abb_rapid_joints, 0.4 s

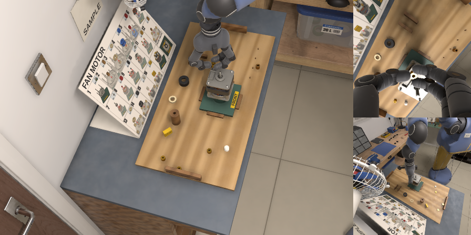R joints -6 132 -21 103 -52 34 -61, 538 -781 159, 0 0 -100, -99 17 0, 2, tips 0 -15 158, 15 9 160, -15 10 160. Torso joints 572. Base. Camera 862 11 1330, -11 -49 -87, -92 37 -10
MoveAbsJ [-5.8,132.0,-21.4,102.6,-52.5,34.2,-61.5], vmax, fine, tool0;
g_MoveTo 2.0;
Set_thumb [0.0,-14.6,158.1];
Set_index [15.2,9.5,160.0];
Set_middle [-15.2,10.3,159.9];
Set_torso [571.9];
Set_base [0.0,0.0,0.0];

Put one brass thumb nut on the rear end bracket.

MoveAbsJ [-6.2,131.4,-21.4,102.8,-52.1,33.3,-61.2], vmax, fine, tool0;
g_MoveTo 0.0;
Set_thumb [0.0,-12.6,157.3];
Set_index [15.2,8.4,159.6];
Set_middle [-15.2,7.7,158.5];
